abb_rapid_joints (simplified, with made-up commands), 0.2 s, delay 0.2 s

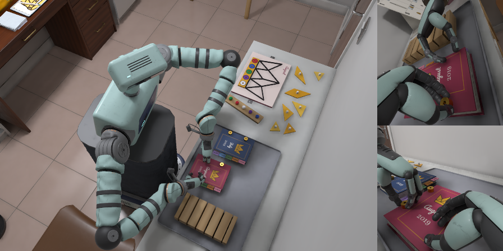R joints 40 80 -63 135 31 -23 104, 373 -125 47, -15 69 -71, 97 22 1, 22, tips 13 22 104, 20 57 105, 5 57 105. L joints 94 43 -94 122 60 -52 69, 390 -30 46, 0 1 -100, -45 89 1, 9, tips 13 -28 104, 20 -50 105, 5 -50 105. Torso joints 190. Base. Camera 547 -639 1438, -18 46 -87, 94 33 -2
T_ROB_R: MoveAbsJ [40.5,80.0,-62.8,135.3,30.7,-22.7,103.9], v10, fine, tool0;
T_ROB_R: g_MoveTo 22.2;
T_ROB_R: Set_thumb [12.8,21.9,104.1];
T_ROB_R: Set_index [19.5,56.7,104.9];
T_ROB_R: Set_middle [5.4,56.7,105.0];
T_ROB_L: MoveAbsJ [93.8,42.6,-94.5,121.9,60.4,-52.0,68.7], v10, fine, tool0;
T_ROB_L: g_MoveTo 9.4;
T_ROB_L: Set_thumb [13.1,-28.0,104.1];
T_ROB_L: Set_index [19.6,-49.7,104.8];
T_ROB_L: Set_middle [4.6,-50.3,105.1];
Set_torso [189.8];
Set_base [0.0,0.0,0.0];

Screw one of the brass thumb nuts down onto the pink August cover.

T_ROB_R: MoveAbsJ [40.8,79.8,-63.2,135.2,31.1,-23.2,103.9], v20, fine, tool0;
T_ROB_R: g_MoveTo 23.4;
T_ROB_R: Set_thumb [12.5,22.3,104.2];
T_ROB_R: Set_index [19.5,56.5,104.9];
T_ROB_R: Set_middle [5.3,59.8,107.0];
T_ROB_L: MoveAbsJ [102.5,42.1,-103.1,111.1,103.8,-28.5,-6.3], v300, fine, tool0;
T_ROB_L: g_MoveTo 0.0;
T_ROB_L: Set_thumb [14.2,-45.2,98.1];
T_ROB_L: Set_index [18.9,-42.6,102.4];
T_ROB_L: Set_middle [4.4,-40.4,101.1];
Set_torso [188.6];
